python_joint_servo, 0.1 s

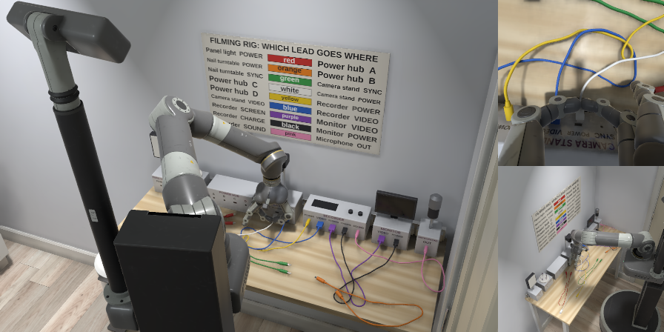R joints -28 75 -51 100 -87 -60 54, 579 -100 38, -3 1 -100, 17 99 0, 0, tips 0 -12 158, 30 95 176, 0 9 161, -30 95 176. Torso joints 857. Base. Camera -809 -318 1312, 79 17 -59, 16 -99 -6
arm.servo_j([-0.484, 1.306, -0.889, 1.738, -1.524, -1.047, 0.951])
arm.gripper.move(0.000)
arm.move_thumb(0.000, -0.012, 0.158)
arm.move_index(0.030, 0.095, 0.176)
arm.move_middle(0.000, 0.009, 0.161)
arm.move_ring(-0.030, 0.095, 0.176)
torso.move(0.857)
base.move(0.000, 0.000, 0.000)

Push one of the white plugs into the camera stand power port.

arm.servo_j([-0.478, 1.304, -0.895, 1.712, -1.538, -1.058, 0.976])
arm.move_thumb(0.000, -0.004, 0.153)
arm.move_middle(0.000, -0.006, 0.151)
